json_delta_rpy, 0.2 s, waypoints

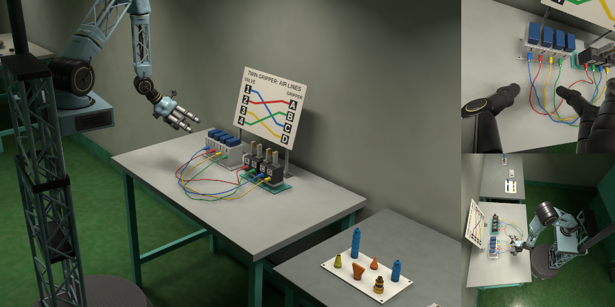R 586 147 209, 57 -16 -81, 11 -96 27, 70, tips 0 -47 175, 30 125 157, 0 46 177, -30 125 157. Base. Camera -448 -1943 1116, 48 77 -41, 85 -53 0

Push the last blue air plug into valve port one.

{"done": true}
